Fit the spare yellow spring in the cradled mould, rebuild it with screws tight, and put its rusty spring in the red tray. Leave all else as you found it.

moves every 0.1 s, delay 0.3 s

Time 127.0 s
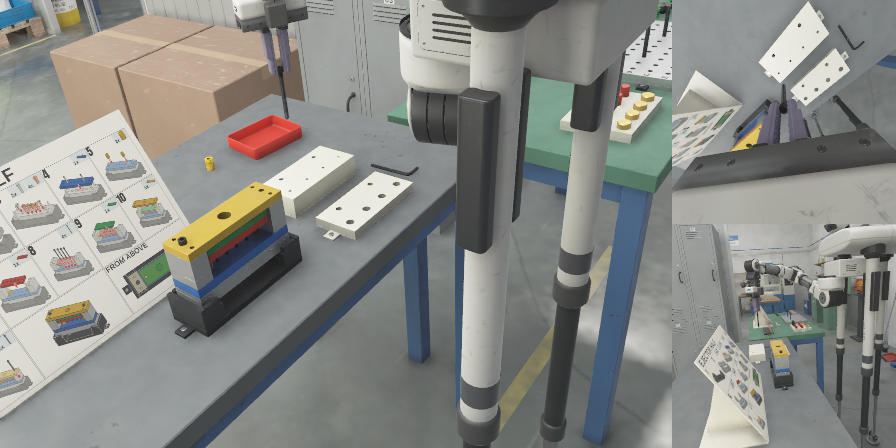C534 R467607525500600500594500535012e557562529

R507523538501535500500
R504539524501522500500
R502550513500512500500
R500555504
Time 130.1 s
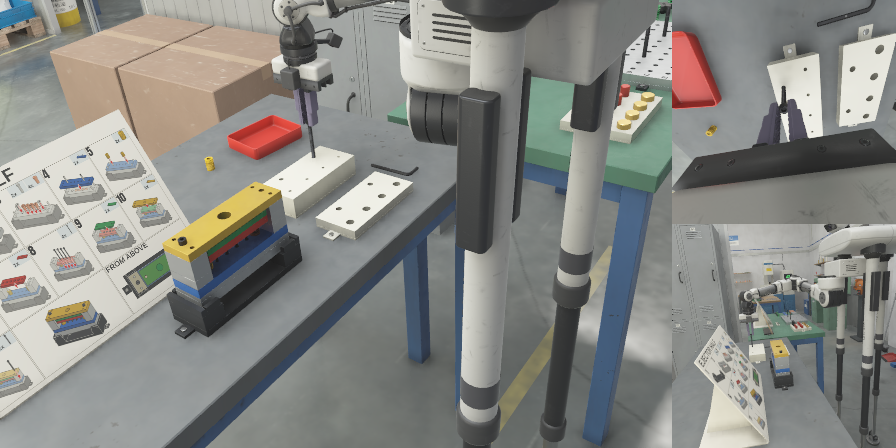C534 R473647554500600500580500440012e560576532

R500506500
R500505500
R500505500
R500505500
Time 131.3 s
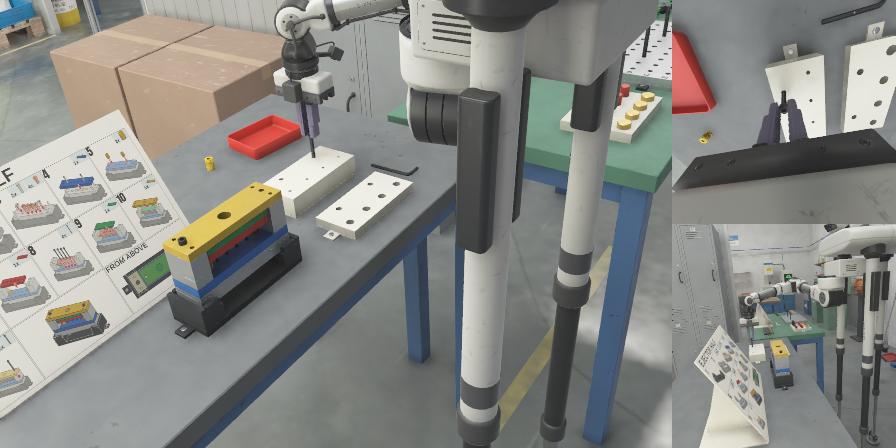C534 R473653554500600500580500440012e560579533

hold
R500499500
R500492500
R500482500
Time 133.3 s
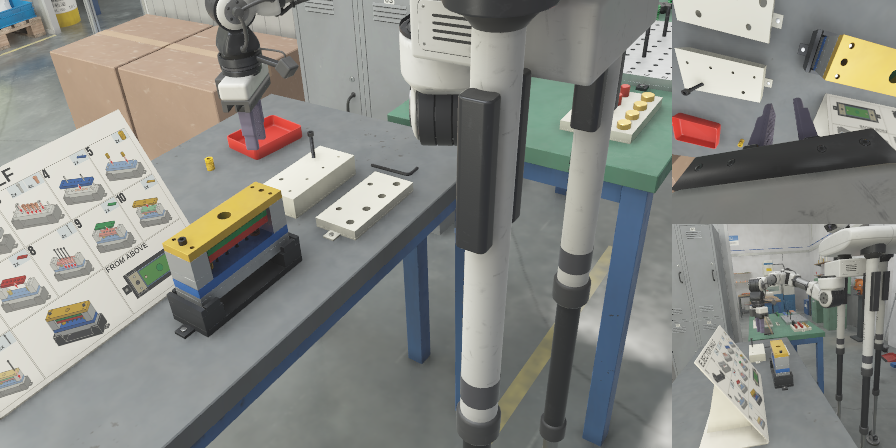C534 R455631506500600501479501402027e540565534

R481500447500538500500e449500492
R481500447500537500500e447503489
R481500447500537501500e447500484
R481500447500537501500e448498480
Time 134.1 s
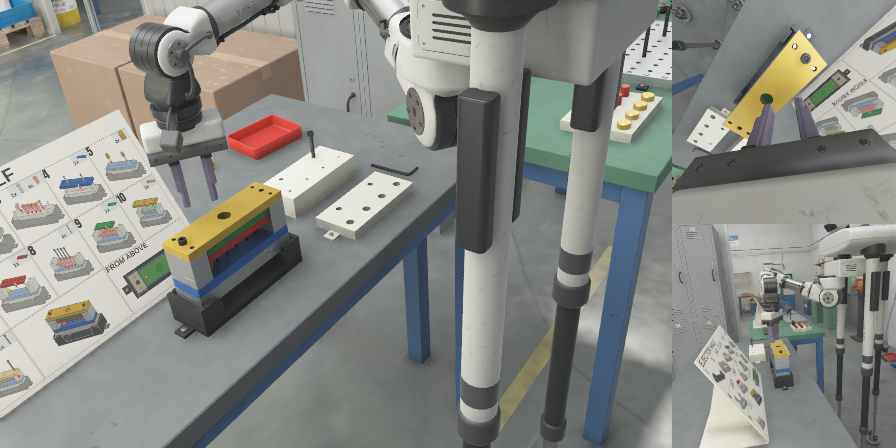C534 R436632461500600501403500475030e500564528

R497505493
hold
hold
hold
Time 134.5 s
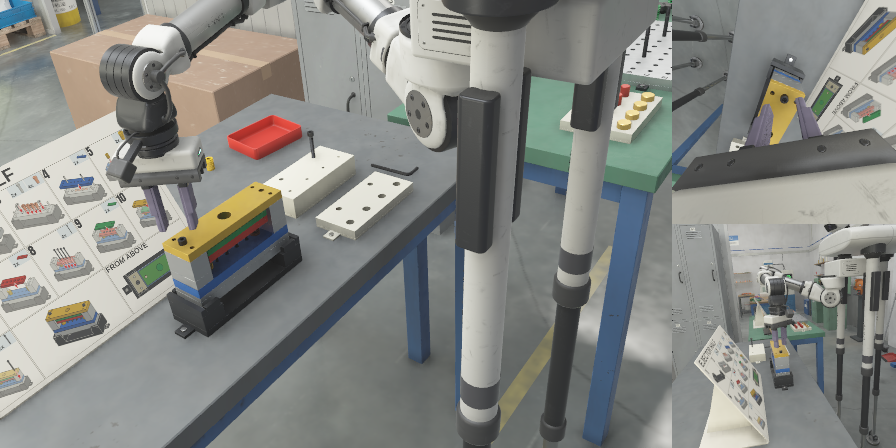C534 R432633449500600501400500504033e486562520

hold
hold
hold
R500507501
R500514502499500499500
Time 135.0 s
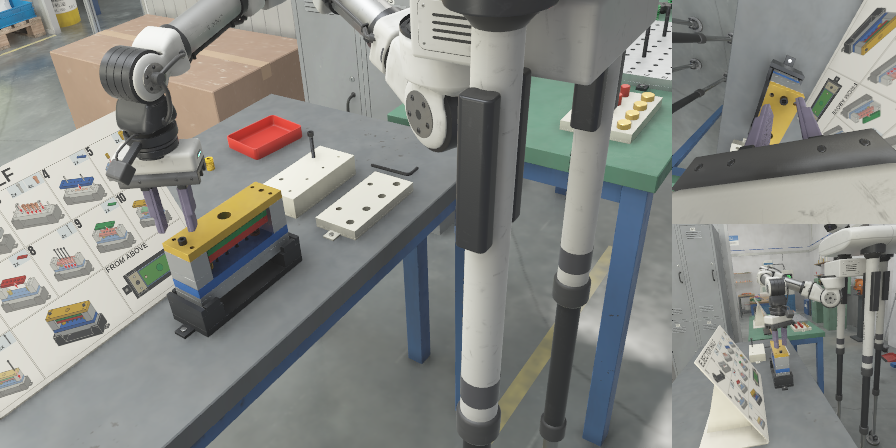C534 R432633449500600501400500504033e485562520

R500517502
R500513501
R501508500
hold
hold
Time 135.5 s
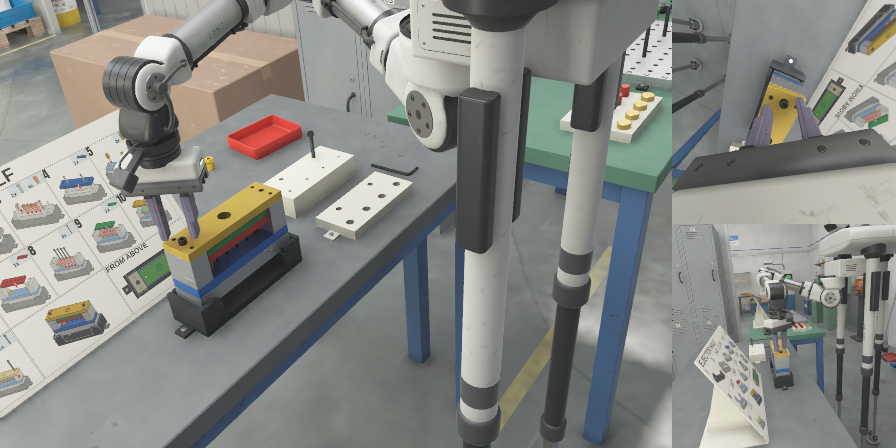C534 R432638449501600500400501504033e485564521

R500500500500500500467
hold
hold
hold
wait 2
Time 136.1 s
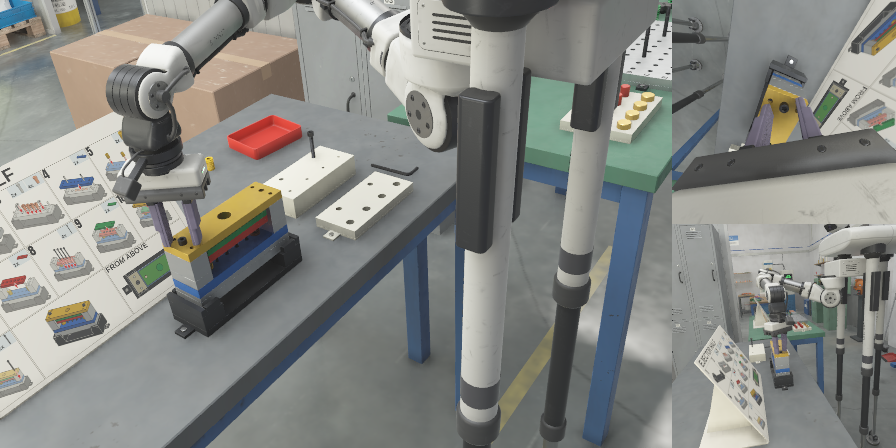C534 R432640449501600500400501504033e484565521

hold
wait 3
R500499500500480500500
R500499500500459500500
R500499500500444500500
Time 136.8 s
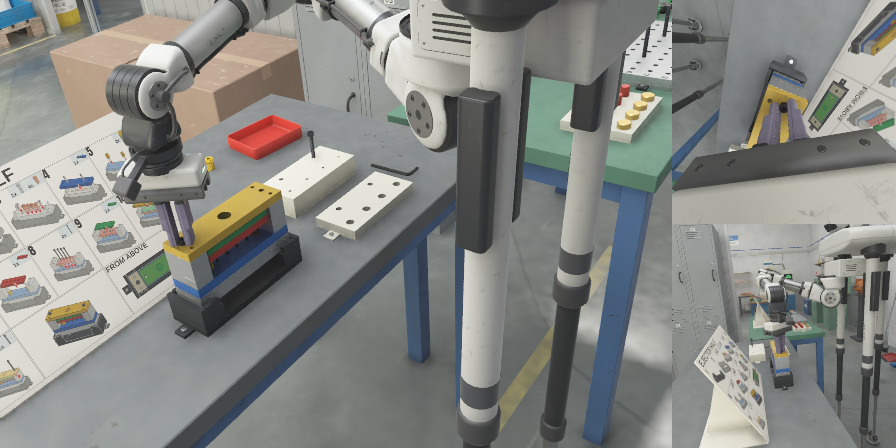C534 R432640449501600500400501504012e484565521

R500499500500439500500
R500499500500436500500
R500499500500436500500
R501499500500436500500e498518504
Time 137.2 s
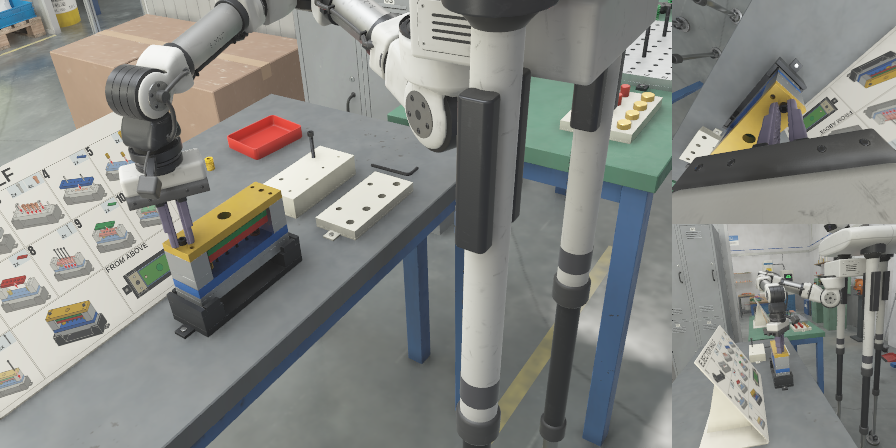C534 R432640449501600500405501468012e484568522

R501499500499436500500
R501499501499436500500
R501499501500436500500
R501499501500436500500
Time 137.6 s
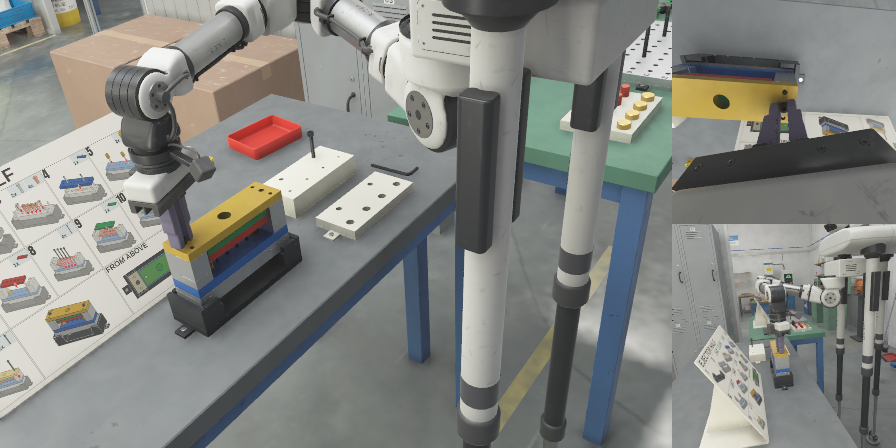C534 R432640449500600500475500403012e483574523

R501499501500436499500
R501499502501436499500
R500499502501436500500
R500499502500437500500
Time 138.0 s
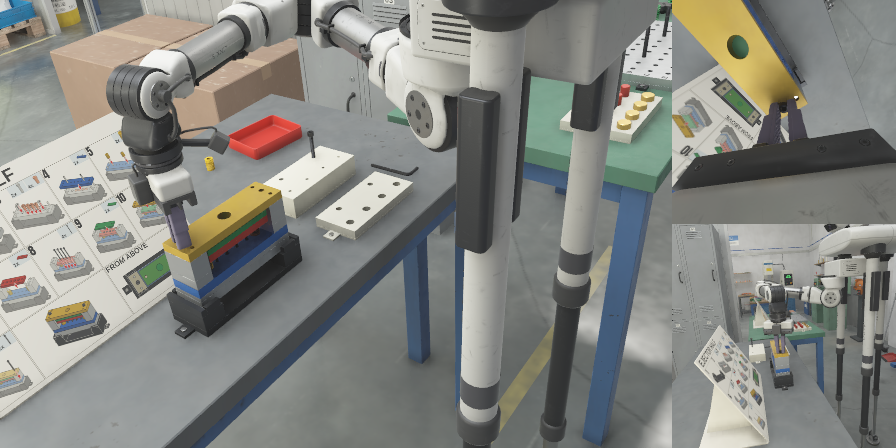C534 R432640449500600499561500420012e482580524

R500499502500437500500e500512502
R500499502500436500500
R500499502501436500500
R500499502500436500500
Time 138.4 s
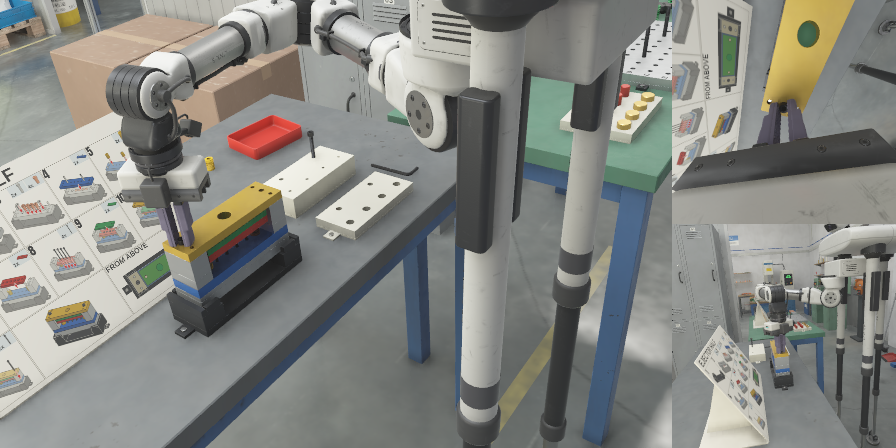C534 R432640449500600500600500497012e482584524

R500499502500436500500
R499499501500436500500
R499499501500437500500
R499499501500441500500e498509499
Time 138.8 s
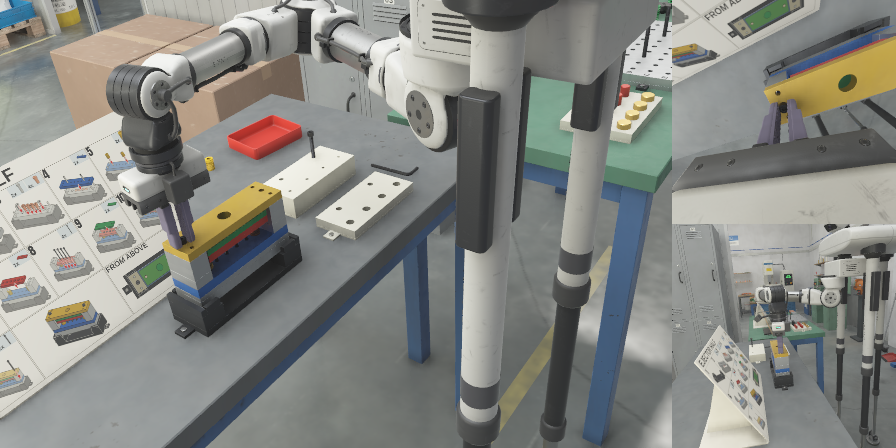C534 R432640449500600500564500576012e481588524

R499500501500448501510
R499500501500467501500
hold
hold
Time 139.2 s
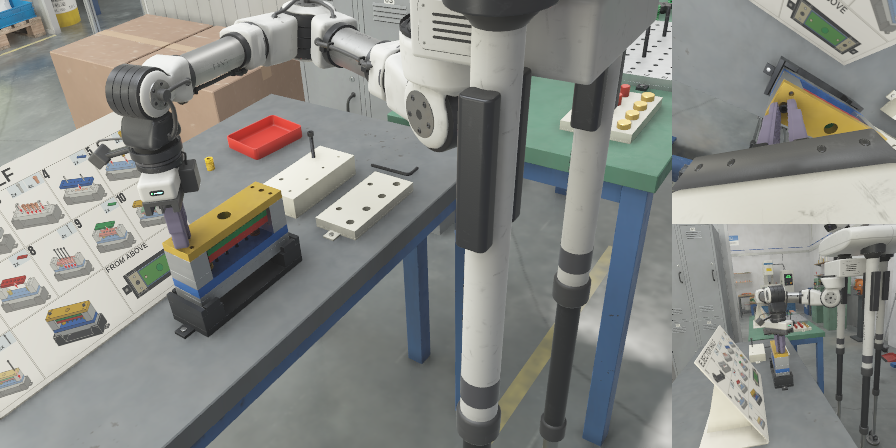C534 R432640449501600500483500598012e481591524

R500500500500504500500
R500500500500521500500
R500500500500540500500
R500500500500554500500
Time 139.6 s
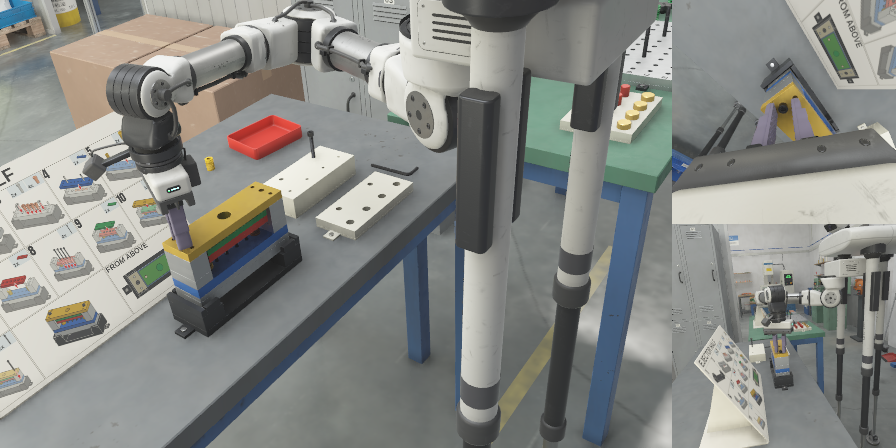C534 R432640449500600500455500589022e481592524

R500500500500561500500
R500500500500563500500
R500500500500564500500e500494499
R500500500500564500500
